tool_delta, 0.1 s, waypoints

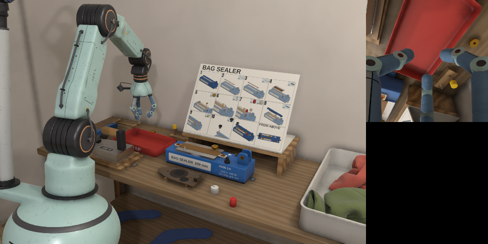R -181 519 1483, -1 100 3, 58 -1 82, 42, tips 0 -29 147, 25 15 147, -25 15 146. Base. Camera 665, 0 35 94, 100 1 0

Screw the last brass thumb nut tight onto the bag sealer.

R512522508500500468501t500499499i500501500m500500500 B500500500
